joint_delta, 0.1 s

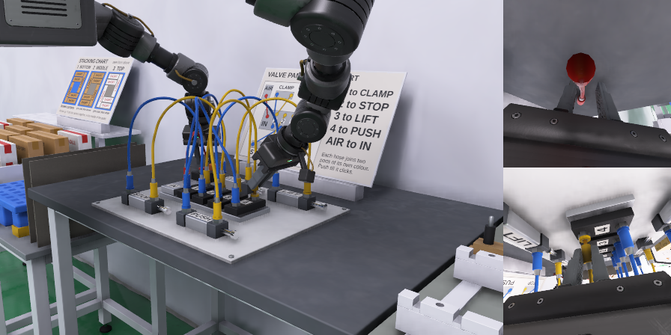R joints 60 52 -95 91 -38 17 34, 461 -239 69, -2 67 -74, -100 -3 0, 15. L joints 70 0 -119 34 -53 -14 -9, 684 200 15, 33 26 -91, -62 79 0, 30. Torso joints 883. Camera -284 -935 345, 70 67 -23, 69 -72 1

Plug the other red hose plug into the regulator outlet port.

R499499499498500498500485 L491486495451507513486500
